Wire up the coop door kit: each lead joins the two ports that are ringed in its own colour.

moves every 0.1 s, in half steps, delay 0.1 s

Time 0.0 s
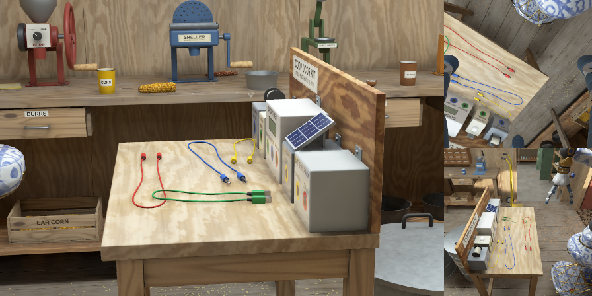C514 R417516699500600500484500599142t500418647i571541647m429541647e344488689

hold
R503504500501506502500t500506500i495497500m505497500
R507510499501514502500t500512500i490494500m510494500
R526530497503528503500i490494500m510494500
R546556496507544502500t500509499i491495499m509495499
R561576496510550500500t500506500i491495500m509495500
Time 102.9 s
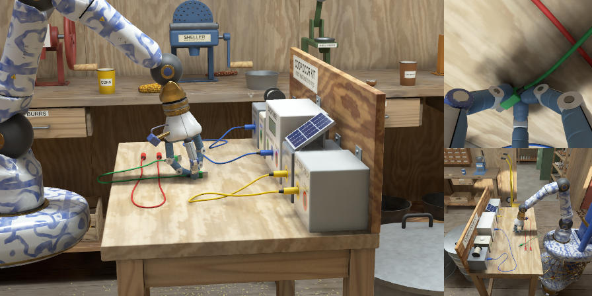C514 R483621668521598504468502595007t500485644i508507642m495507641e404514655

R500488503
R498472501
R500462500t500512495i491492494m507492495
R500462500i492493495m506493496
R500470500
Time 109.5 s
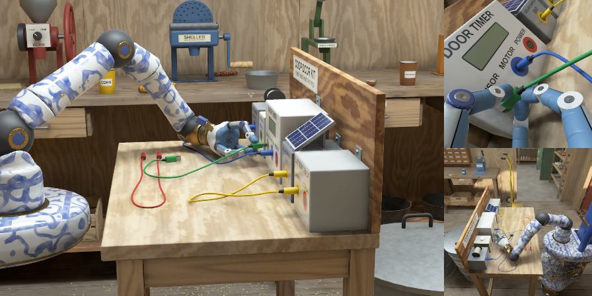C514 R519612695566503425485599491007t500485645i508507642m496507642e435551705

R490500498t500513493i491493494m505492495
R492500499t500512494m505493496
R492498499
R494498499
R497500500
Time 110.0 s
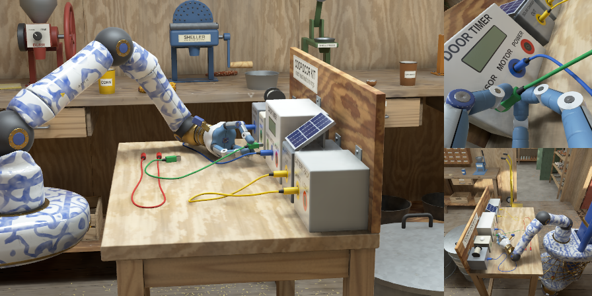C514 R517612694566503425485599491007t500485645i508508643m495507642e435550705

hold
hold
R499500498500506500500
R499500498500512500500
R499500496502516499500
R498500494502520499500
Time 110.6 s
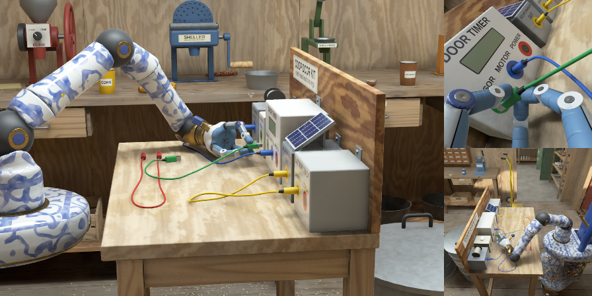C514 R516612694561503421485599492007t500485645i508508643m495507642e436553706

R499500496500520500500
R502500496500518500500
R502498496502514499500
R503500497500508500500
R502500499
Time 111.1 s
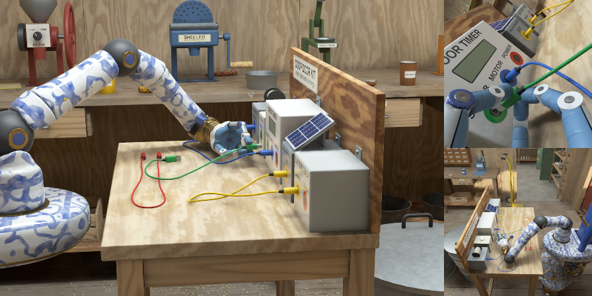C514 R516613693548504412484599495007t500485645i508508643m495507642e439558707

hold
hold
R505498503500500497500
R509496505
R508498504
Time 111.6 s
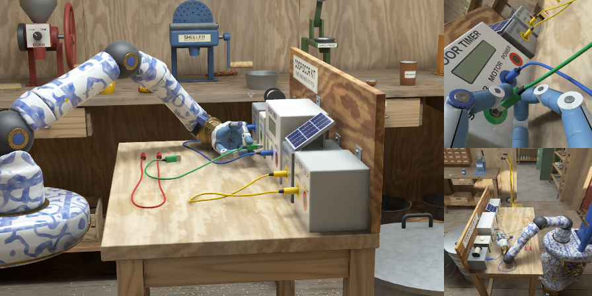C514 R517612693547503412485599495007t500485645i508508643m495507642e439559707

R506500501i492493495m506492495
R507500499
R506500498
R504500499
R503500500
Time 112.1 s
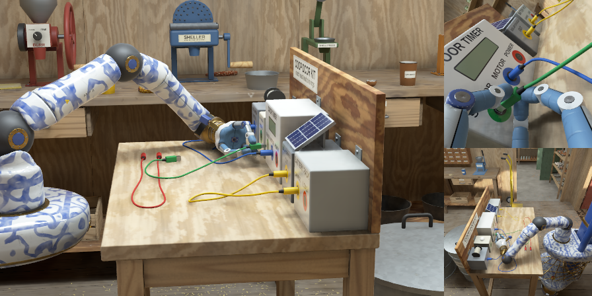C514 R519612693547503412485599495008t500485645i509508643m495507642e440561707

R503500500
R503500497
R503500500
R501500504500498500500
R499500506500492500500e499490493
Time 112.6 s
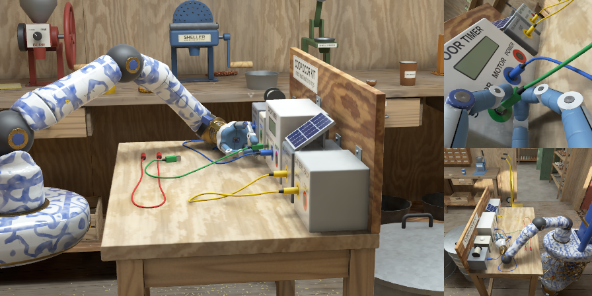C514 R519612693547503412485599495008t500485645i509508643m495507642e440561707

R498498504500486500500
R498498504502480499500
R498498504502478499500
R500498500500476500500t500514493i491492494m507492494
R500500500500476500500t500516491i488490491m509490492
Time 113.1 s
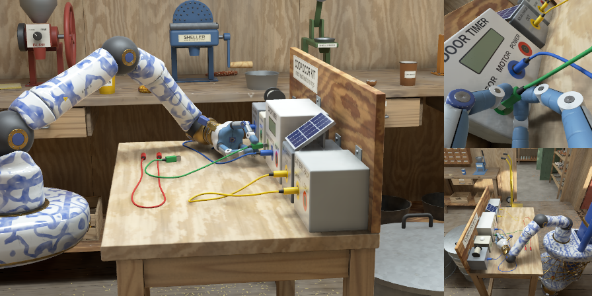C514 R519612695559503420487599494008t500485645i509508643m496507642e438555706

R501500502500484500500t500517490i485489489m511489490
Rt500518490i484488489m512488490
Rt500516491i487490491m509490492
Rt500518490i485488489m511488490
hold
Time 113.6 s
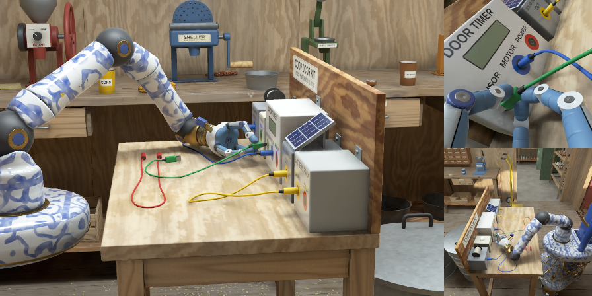C514 R519612695569503427488599492007t500485645i509508643m496507641e435551704

hold
R499500498
R493500498
R490498498t501516491i488490491m509490492
R490498498t501512494i492493495m504492496
R492500499
R492500499
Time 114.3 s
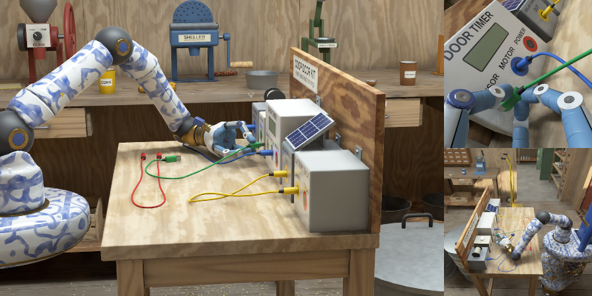C514 R517612694569503427488599492007t500485645i508508643m496507642e434549704

Rm505492495
hold
hold
R499500498500506500500
R499500498500512500500
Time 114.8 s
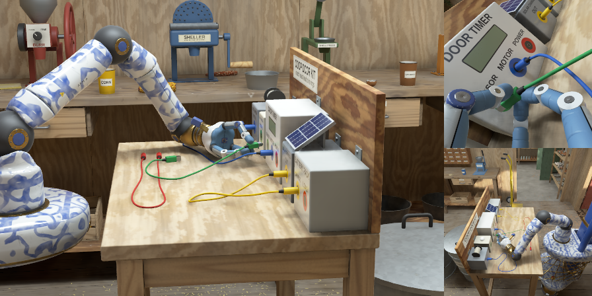C514 R516612694567503426487599492008t500485645i508508643m495507642e434550705

R499502496500518500500
R498500494500522500500
R499500493500524500500
R501500494500522500500
R502500496500514500500
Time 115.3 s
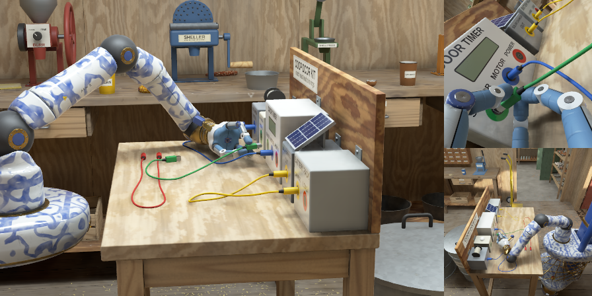C514 R516613693553503415486599495008t500485645i508508643m495507642e437555706

R502500499500508500500
R500500500500504500500
hold
R500498500
hold
hold
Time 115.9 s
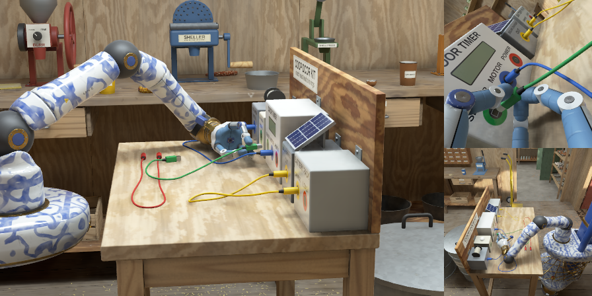C514 R516612692548503412486599496008t500485645i508508643m495507642e439558707

R500500500
R501500502
R504498502
R505498503
R505498503
R507500502
R506500501
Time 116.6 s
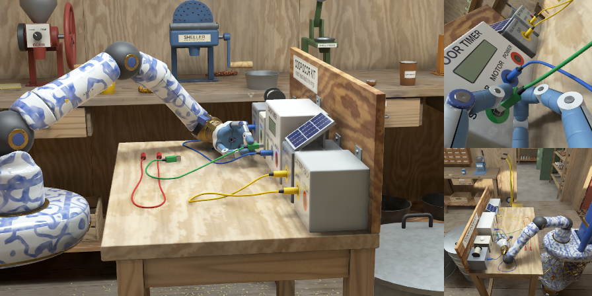C514 R517612693548503412486599496008t500485645i508508643m495507642e439560707

R506500501
R506500498
R506500498
R504500499
hold
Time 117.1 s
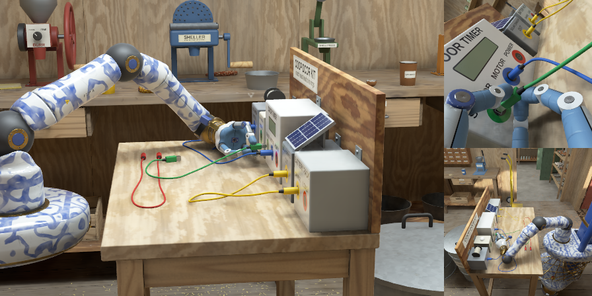C514 R519612693548503412486599496008t500485645i508508643m495507642e440560707

R504500499
R503500500
R500500503
R499500506498498501500
R499498506498490501500
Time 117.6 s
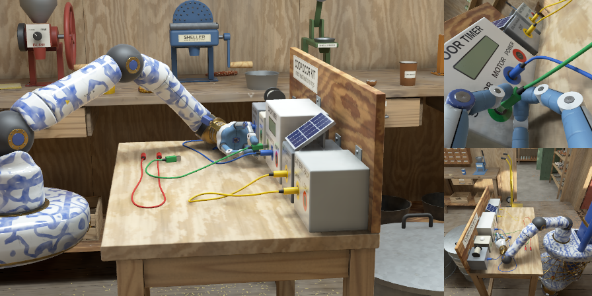C514 R519613693548503412486599496008t500485645i508508643m495507642e440561707

R498498504500484500500
R498498504502480499500
R500500503500478500500
R500498500500476500500t501514492i491491493m506492495
R502498499502480499500t501516491i488490492m508491494
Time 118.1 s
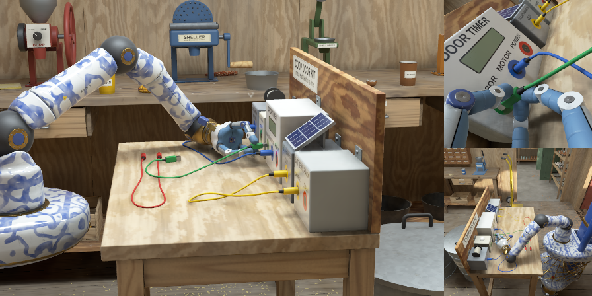C514 R519612695562502422487599493008t500485645i509508643m495507642e436553706

Rt501518490i486488490m511489492
Rt501519489i485488489m512489491
hold
Rt501519489m511489491
R501500502
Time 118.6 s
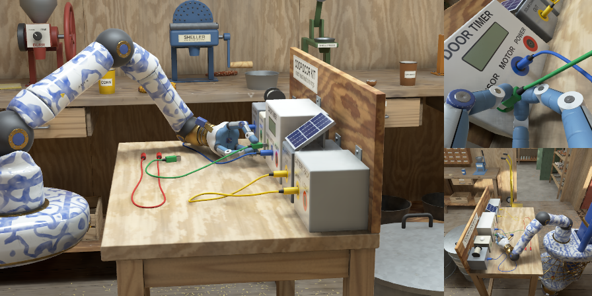C514 R519612694567503426488599492007t500485645i509508643m496507642e435551705

R497500500
R493500501
R492500499t501516491i488490492m508490493
R490498498t501513493i492492495m504492496
R490498498t501513493
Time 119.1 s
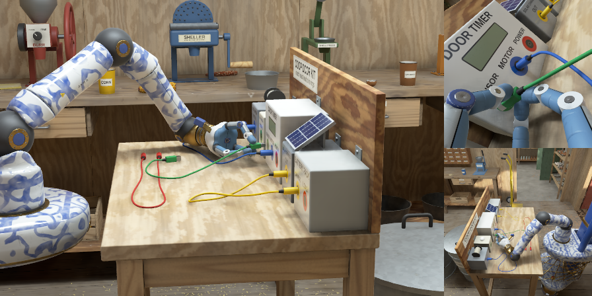C514 R518613695567503426488599492007t500485645i508508643m496507642e435551705

R492500499t501513493
Rt501513493
hold
hold
R500500497500506500500
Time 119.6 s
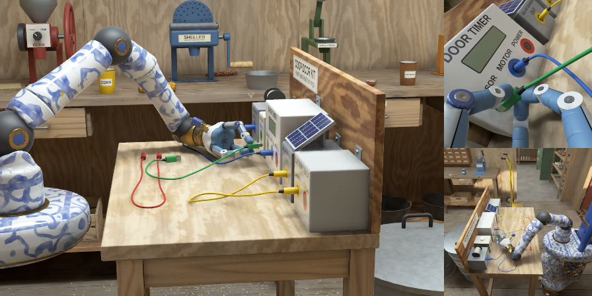C514 R516612694567503426488599493008t500485645i509508643m495507642e434550705

R500500497500512500500
R499500496500516500500
R499500493500518500500
R499500493500520500500
R501498494500518500500
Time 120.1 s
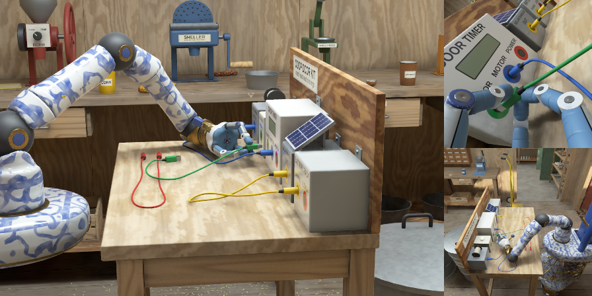C514 R516613693555503416487599495008t500485645i509508643m495507642e437555707

R502500496500512500500
R503500497502508499500
hold
hold
hold
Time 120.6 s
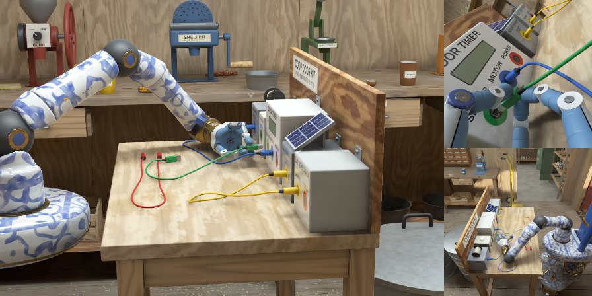C514 R516613692549503413487599496008t500485645i509508643m495507642e438558707

R504498502
R508498504
R510500502
R510500502
R507500502
R506500501
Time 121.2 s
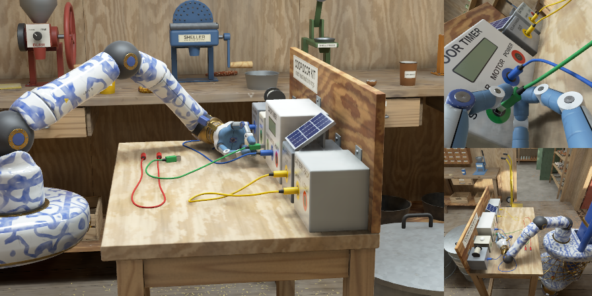C514 R518612693549503413487599496008t500485645i509508643m495507642e439559707

R504500499
R504500499
R504500499
R504500499
R504500499
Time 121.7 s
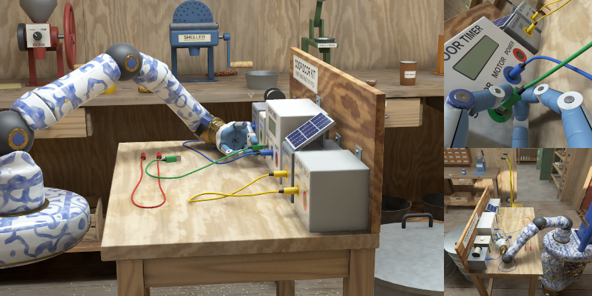C514 R520613693549503413487599496008t500485645i509508643m495507642e440560707

hold
R501500502
R501500504
R502498506500494500500
R501498504500486500500t501515492i489491492m507491494e495478491
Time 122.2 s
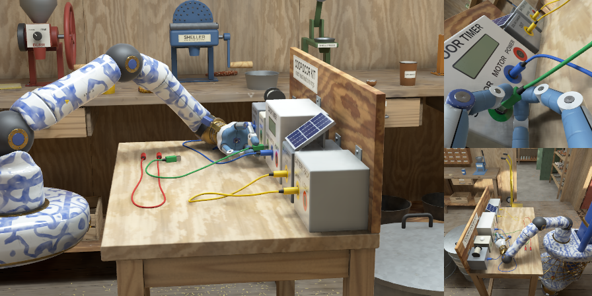C514 R520613693549503413487599496008t500485645i509508643m496507642e440561707

R498498504500480500500t501517491i486489490m509489492
R498500504500476500500t501518489i484488488m512488490
R501500504500474497500t501518489
R503500503500474497500t501518489
R501500504500482500500t501519489i485489489m511489490
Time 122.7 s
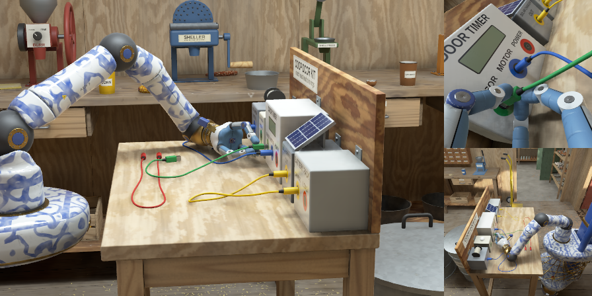C514 R520613694566502425489599493007t500485645i508508642m496507642e436552705

hold
hold
hold
R505500503t501522487i482486486m514486487
R510500502t501525484i478484482m518484483
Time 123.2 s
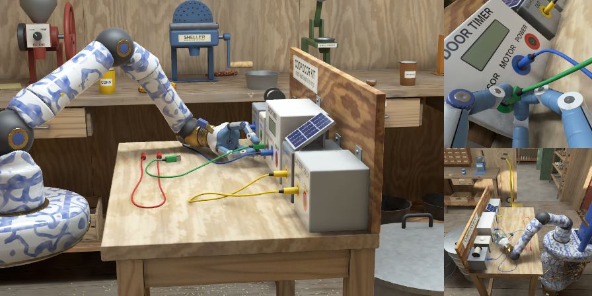C514 R520613694569502428489599493007t500485645i508508642m496507642e435550705

R513500503t501525483i478483481
R514502504t501526483m518484483
R515502506t501525483m519484481
R518502503
R515502503
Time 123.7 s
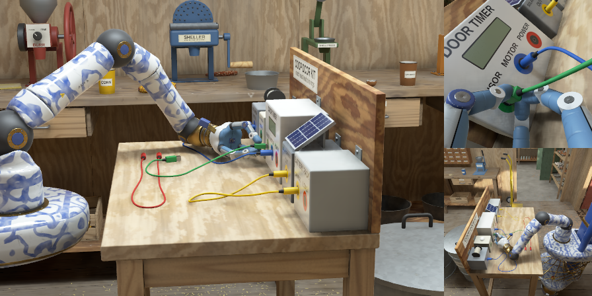C514 R522612694569502428489599493006t500486644i508508642m498507641e436552705

Rt500523485i477483480
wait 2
R515502503m518483482
R517502502
R518502500
R518502500
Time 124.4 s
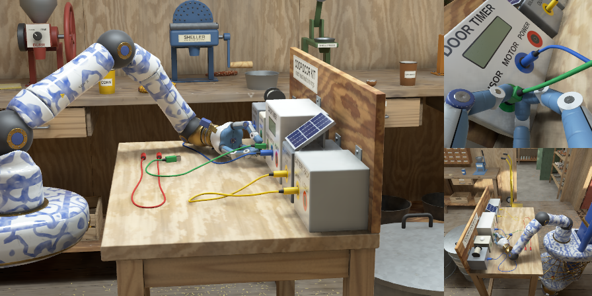C514 R522612695569502428490599493006t500486644i508508642m498508640e436552705

hold
hold
hold
R508500501t500520489i481486485m514486487
R503500500t500517491i484488488m511488490
R500500500t500515493i487489491m509489492
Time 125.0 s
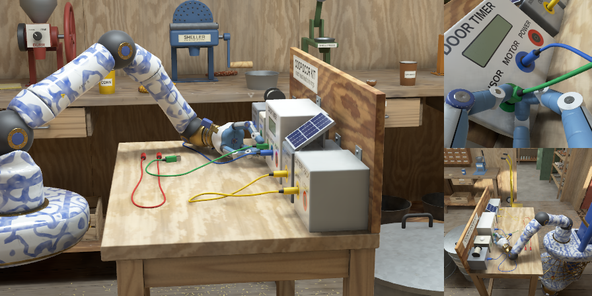C514 R523613695569502428490599493006t500486644i508508642m497508641e437552705

R500500500t500514493i489490492m508490493
R500500500t500513494i490490493m507491494
R500500500t500512494i491491494m506491495
Ri492491494m505492495
R500498500t500512494i492492494
Rm505492495
Rt500511495i493492495
Rt500508496i495494496m504494497
Rt500503499i498498499m501498499
Rt500499500i501500500m499500500
Rt500499500i501500500m499500500
Rt500498500i502500500m499500500
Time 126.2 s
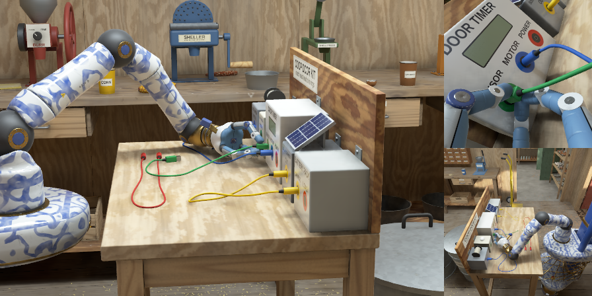C514 R523612695570502428489599493010t500484645i508510643m495509642e436551705

Rm499500500
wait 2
R499500498
R494502502i501499500
R491502508m499500499
R486500517
R480498527
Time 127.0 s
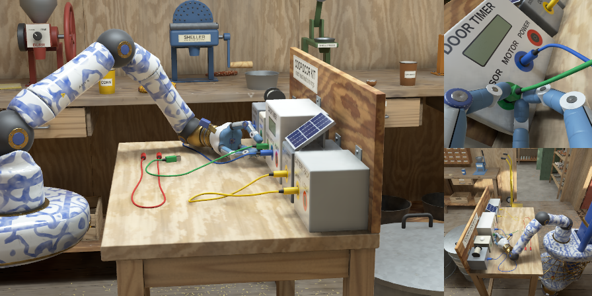C514 R522613695570502429489599493013t500482645i510510643m493509642e436551705

R472494539m498501501
R469490544t500499500i504501502m494501503
R469486531506502501500t500498501i506501503m492501504
R465482514515502503500i507501503m492501504
R445472506529502504500t500498501m494501503
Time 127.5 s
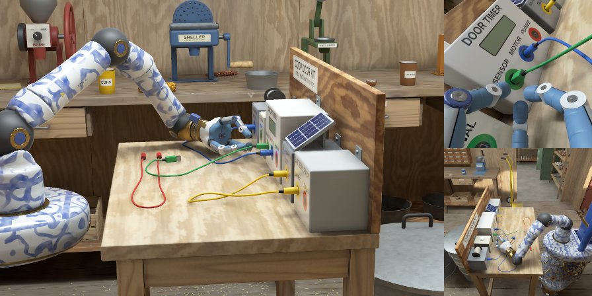C514 R514611705570504428489599495017t500481645i513510644m489510644e432550708

R425464507545504507500
R414466506554506512500i502500501m498500501
R413472505560508515500
R416478502561506520500m499500500
R420482501559506524500
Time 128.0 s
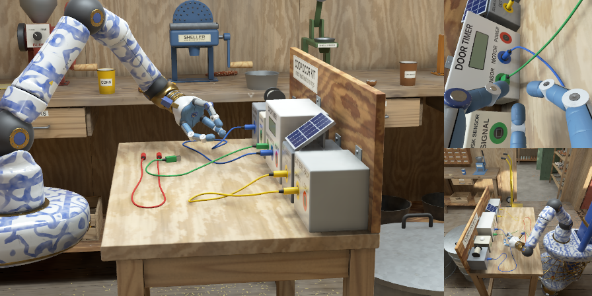C514 R492603707565544437480589541025t500479646i518510647m483510647e414524690

R426488499559506527500
R431494498558504530500
R436498498557500534500
R445502499555498535500
R456508497549498534500
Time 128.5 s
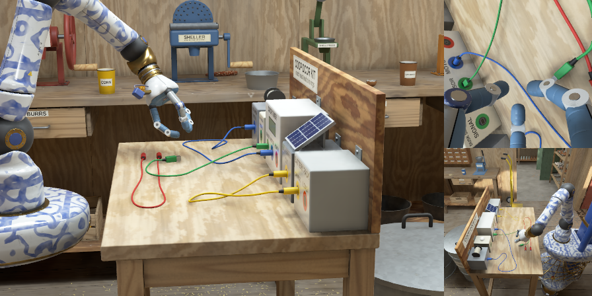C514 R472603707546584471462548579026t500479646i518510647m482511646e394512669

R467512498545498533500
R482516500540496529500
R493518498530496524500
R504516499521498516500
R507512499513498510500
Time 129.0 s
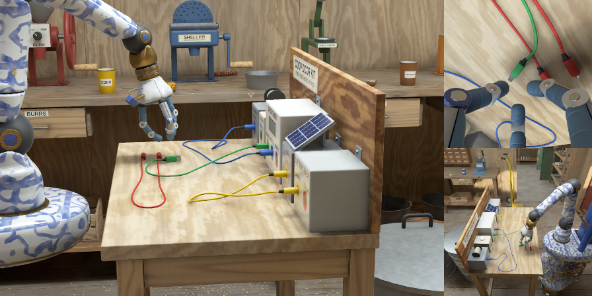C514 R464607708524597502453509588026t500479646i518510647m482511646e390511664

hold
R502500499501500502500
hold
hold
R501504494498498507500
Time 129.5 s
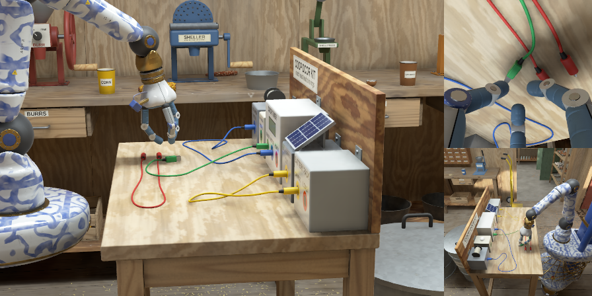C514 R465609708519598508453502588026t500479646i518510647m482511646e391511664

R501510489494498515500
R502520477489498522500
R500528469488498526500
R501532473490498519500
R500530482495498509500
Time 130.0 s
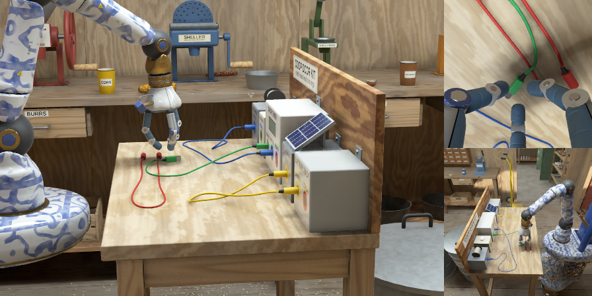C514 R465614703502600501451500587026t500479646i518510647m482511646e402514667

R499522493
R500514497
R500508497m499500501
R501508494
R501506492m498500502
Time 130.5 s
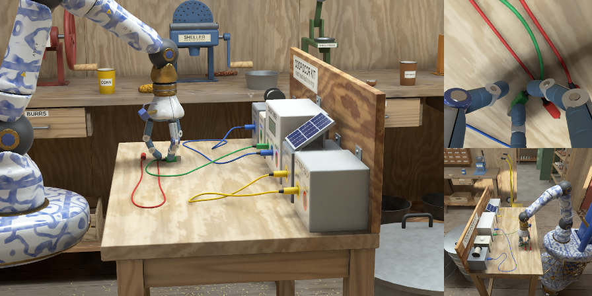C514 R465617701500600500450500587025t500479646i518510647m483511645e403514667

R502506490m497499502
R502506490
R502506490m496499503
R502506493m495499503
R500506497
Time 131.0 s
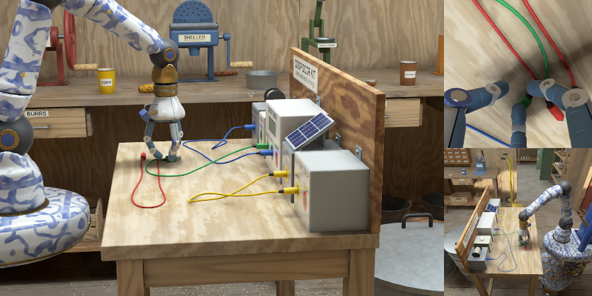C514 R466617699500600500450500587024t500479646i518510647m484508645e404514666

Rm494504503
Rm496504502
hold
Rm499502501
Rm501501500
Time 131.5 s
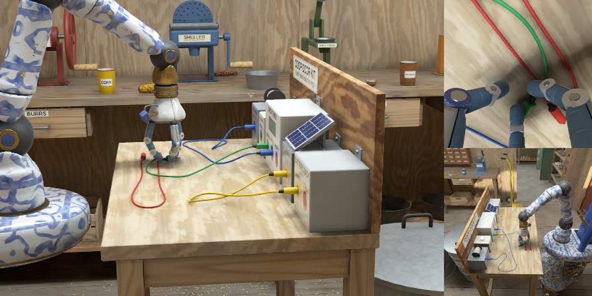C514 R466618699500600500450500587028t500479646i518510647m479511648e404514667

Rm503500499
Rm503499498
R500498500t500497500i502501500m500500498
R498492501498496501500t500493500i506504500m495503499
R497486505498492504500
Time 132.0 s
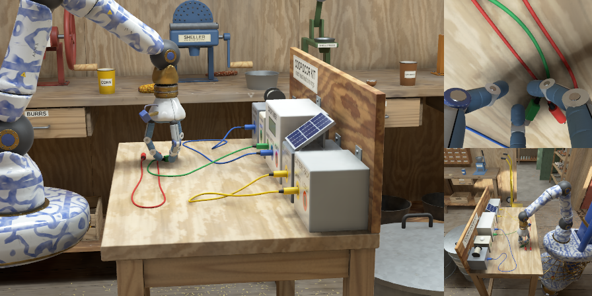C514 R466617699499600499449500586030t500477647i520511647m480512646e404514667

R492484512496486508500
R487486519495480509500
R485494523495478509500
R485500523493480511500
R488506517494482508500
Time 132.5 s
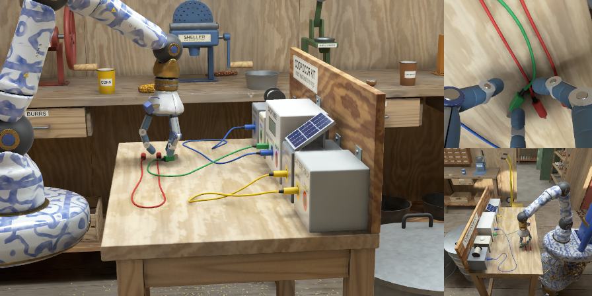C514 R463615703492600495436499577040t500472647i524514647m476514647e406515668

R492512509495486507500
R497516505
R500522503
R500518500
R500510497
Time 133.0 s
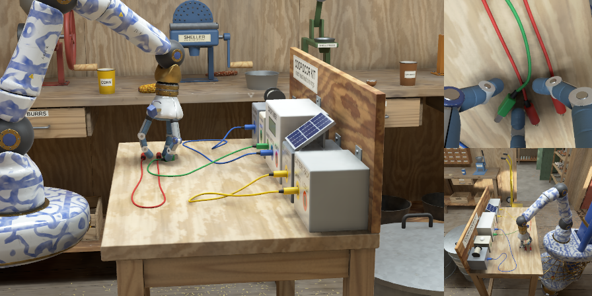C514 R461619705489599491430499572040t500472647i524514647m476514647e410517671

R503502495
R505496493
R505494493
R505492493
R506490492
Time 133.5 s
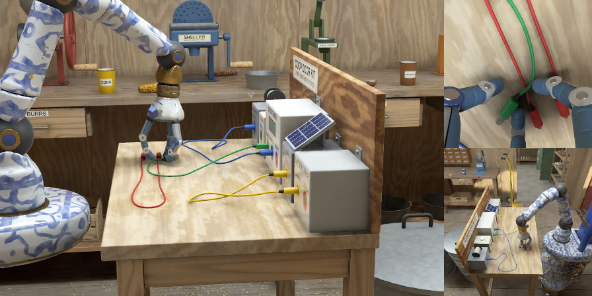C514 R462619704489599491430499572040t500472647i524514647m476514647e410517670

R508492491
R509496490
R514498489
R515498487
R515500487
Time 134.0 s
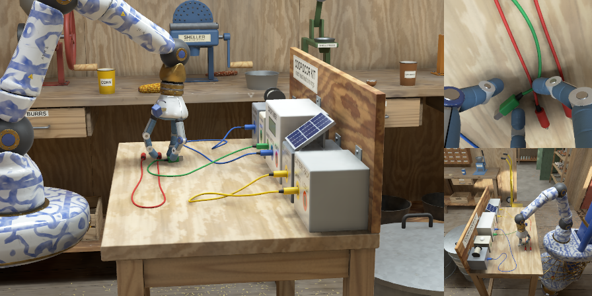C514 R465617700489599491431499572040t500472647i524514647m476514647e411517669

R515500490
R514496491t500503500i497498500m502498500
R506484498505504493500t500505500i496497500m504497500
R499472508510508487500i496497500
R494468518513514481500t500504500i496498500m504498500
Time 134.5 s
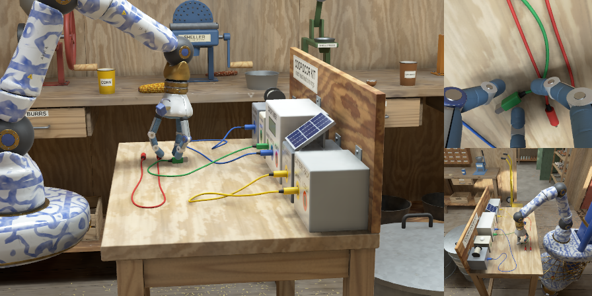C514 R468614700494600495433499574032t500476647i521512647m479512647e408516668

R492472525515518477500t500503499i496498499m503498499
R492478528518518475500t500507497i491495496m509495496
R492484525516516476500t500501499i498499499m502499499
R494490518512512483500t500505498i493496497m507496497
R498496510508508488500t500497502i504502502m497502502
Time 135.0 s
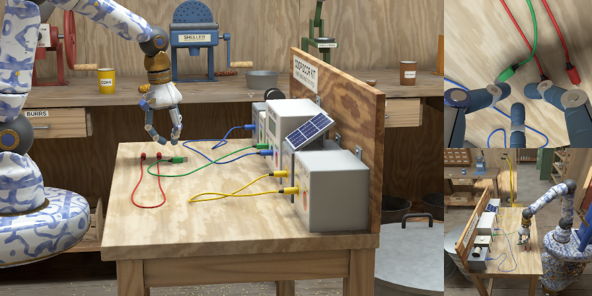C514 R467609706513599508444501583020t500481645i515509645m485509644e396512665

R500500503505504493500t500501500i497498499m503499499
Rt500497502i505503502m496503502
Rm497502502
hold
R500500500500502500500t500498500i503502501m497501501
